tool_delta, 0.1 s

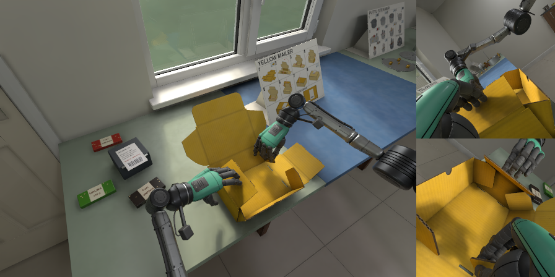R 222 620 519, 6 100 -7, -83 1 -55, 0, tips 15 37 123, 20 51 125, 4 50 124, -12 48 122, -28 86 109. L 46 586 357, 51 81 29, -71 59 -39, 83, tips 15 2 124, 21 -96 125, 4 -95 125, -12 -96 122, -28 -97 106. Base. Camera 679, -1 70 71, 100 2 0

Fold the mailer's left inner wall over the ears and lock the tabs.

R501500501500499500500t501514495i501491496m500498499r501497499l500500500 L503501501500498497499t500500500i500500500m500501501r500500500 B500500500
